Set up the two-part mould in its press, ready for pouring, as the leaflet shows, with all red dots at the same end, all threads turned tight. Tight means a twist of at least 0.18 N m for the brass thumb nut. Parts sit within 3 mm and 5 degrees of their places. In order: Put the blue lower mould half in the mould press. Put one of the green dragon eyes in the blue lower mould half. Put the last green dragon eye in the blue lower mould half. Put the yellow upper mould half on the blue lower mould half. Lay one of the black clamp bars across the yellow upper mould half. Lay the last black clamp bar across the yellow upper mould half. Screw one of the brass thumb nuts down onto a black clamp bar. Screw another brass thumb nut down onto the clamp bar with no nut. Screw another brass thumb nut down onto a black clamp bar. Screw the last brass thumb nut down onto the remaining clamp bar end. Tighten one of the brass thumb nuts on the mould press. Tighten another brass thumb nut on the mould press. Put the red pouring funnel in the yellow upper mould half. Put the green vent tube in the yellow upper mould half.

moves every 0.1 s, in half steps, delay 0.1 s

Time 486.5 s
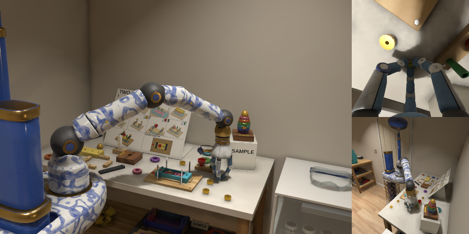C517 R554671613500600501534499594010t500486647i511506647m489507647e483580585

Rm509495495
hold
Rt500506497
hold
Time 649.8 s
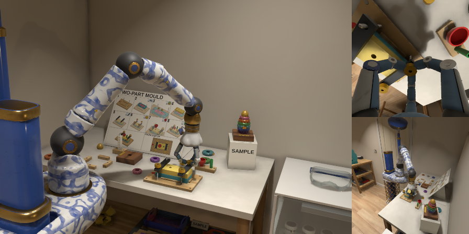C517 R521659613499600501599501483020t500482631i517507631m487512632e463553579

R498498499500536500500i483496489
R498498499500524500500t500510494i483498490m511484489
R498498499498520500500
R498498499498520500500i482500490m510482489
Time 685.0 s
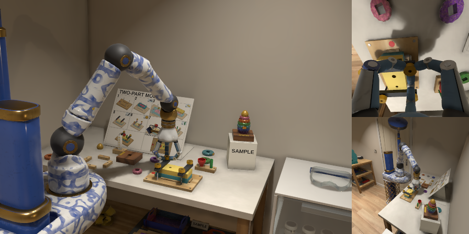C517 R497659623500600500591500541020t500481632i515509631m485510631e453546578

R498498499500562500500e493498504
R498498499500560498500
R498498499500560498500
R498498499500560500500
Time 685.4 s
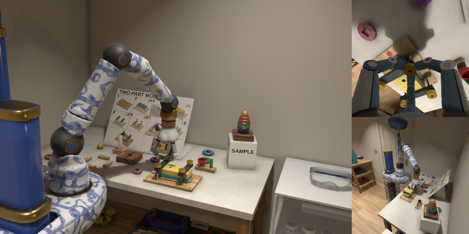C517 R497659622500600500600500496020t500481632i515508631m486510631e451545580

R498498499500560500500
R498498500500560500500t500512493m512487489
R498498500500560500500
R498498500500558500500
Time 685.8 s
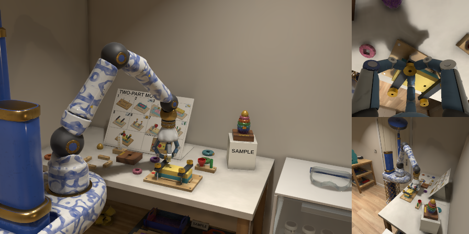C517 R497659622499600501589501454020t500481632i516508631m486510631e449545582

R498498500498544500500t500512492i485492489
R498498500498530500500i484493489
R498498500500522500500m511487489
R498498500500520498500
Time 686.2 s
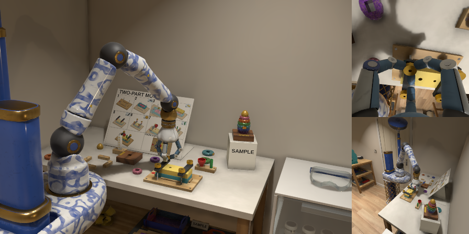C517 R497659622499600500571501430020t500481632i517507631m486510631e448545583

R500500500500500500500
hold
Ri483494489m510486490
hold
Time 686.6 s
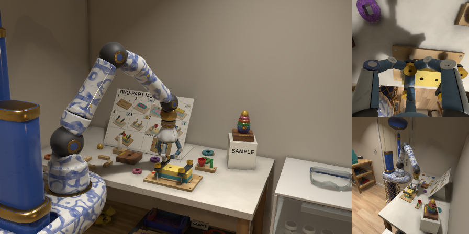C517 R497659622499600501570501429020t500481632i517507631m486510631e448545583

hold
R500498500500516500500
R500498500500528500500
R500500500500524500500
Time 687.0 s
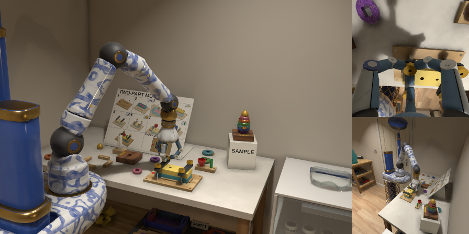C517 R497659622499600501563501423020t500481632i517507631m486509631e448545583

hold
hold
Rt500509494i486495492m509490493
R500498500500504500500t500503498i495498498m503496498
Rt500499500i500500501m499500500
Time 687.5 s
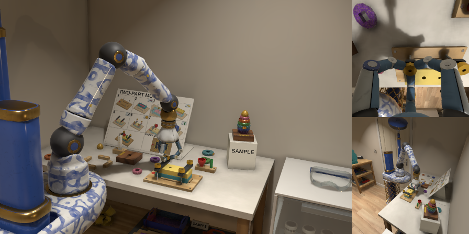C517 R497659622499600501560502420020t500481632i517507632m486509631e448545584

Rt500499500i501501500m499500500
Rt500499499i501501499m498500499
Rt500498499i501501499m498500499
R500488500500492500500t500495500i504504500m495502500
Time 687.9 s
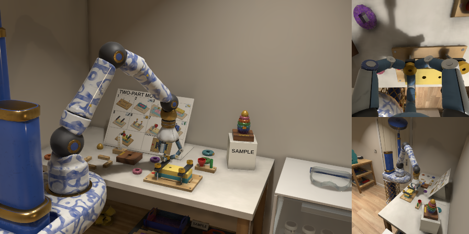C517 R497658622499600501559502419026t500478632i519508632m483511631e448545584

R497476497500480498500t500494501i505506501m493503501
R493468487502454493500t500496500
R491470480507426488500t500499500i502502500m497501501
R490476474506408484500
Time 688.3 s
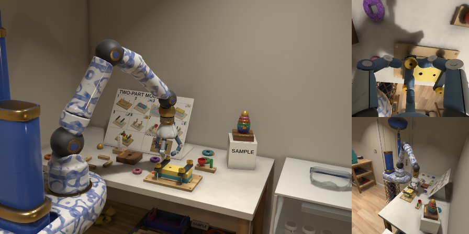C517 R496653620503600504582499442038t500473632i524513633m477513632e444541578

R487482470502402483500
R487488470496400484500
R489492470493400489500
R489494472490400492500i500501500
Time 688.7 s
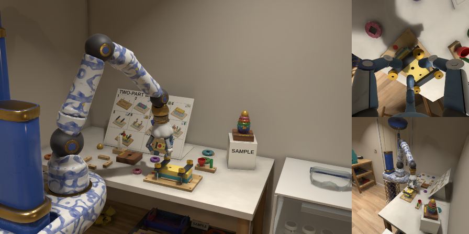C517 R494650614511599508599489511038t500473632i524513632m477513632e438537570

R489496472490398492500
R487498472488398493500
R487500472488398493500
R489504472487398497500
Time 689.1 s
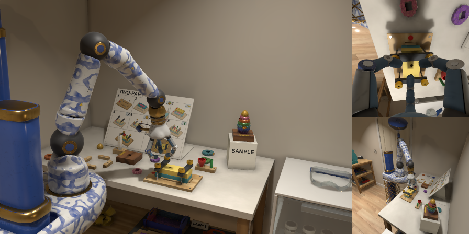C517 R491650607511599508557488581038t500473632i524514632m477513632e435536565

R491506471484400504500
R491514473483404508500
R492520477486412510500
R494526485492426508500
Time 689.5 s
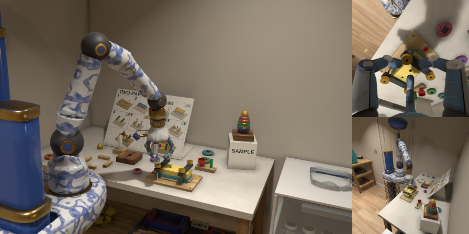C517 R489653602503600502500498600038t500473632i524514632m477513632e438537564

R496526493495442505500
R497526497497466503500
R500520500498486500500
R500512500500496500500
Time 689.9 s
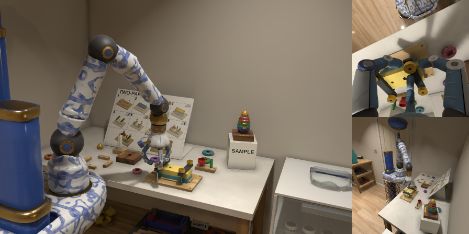C517 R488658601500600500472500596038t500473632i524514632m477513632e443538565

Re507502494
hold
hold
Rt500503500i498499500m502499500
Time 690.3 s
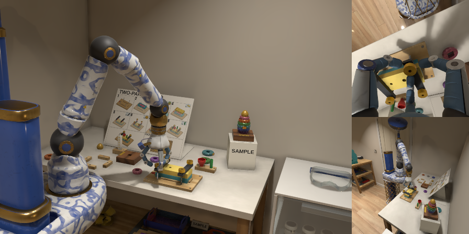C517 R488658601500600500472500596038t500473632i524514632m477513632e444539564

Rt500508500i493496500m507496500
Rt500505500i495497500m505497500
Rt500503498i495497497m506497497
Rt500499500i499499500m502499500
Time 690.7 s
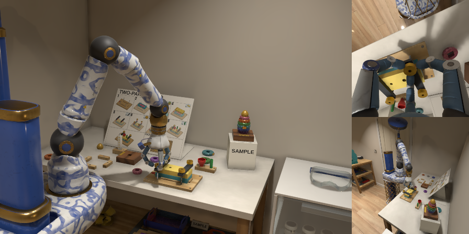C517 R488658601500600500472500596026t500479632i518511632m482511632e444539564

Rt500502501i497498501m500500501
Rt500498501m499500501
Ri496498501
Rt500504497i494497496m507496495
Rt500510495i489494491m514492491
Rt500514492i484491486m519489486
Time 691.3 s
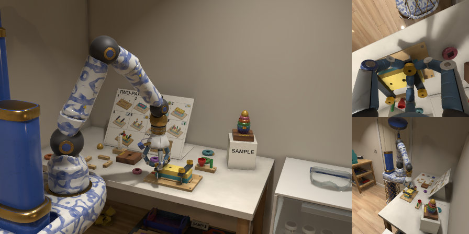C517 R488658601500600500472500596022t500480631i515509632m482510632e444539564

Rt500510495i487492490m515492490
Rt500510494i486492490m516492489
Rt500511493i485491488m517491487
Rt500513492i483490486m519490485
Ri482489486m520489485
hold
Ri483490486
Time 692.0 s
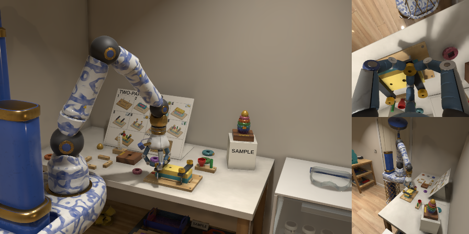C517 R488658601500600500472500596020t500482631i514509631m484509631e444539564

hold
Ri483490487m519490486
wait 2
R502498500500524500500
R502498500500550500500
R502498500500560500500
R500498500500560500500i483492487m516489487
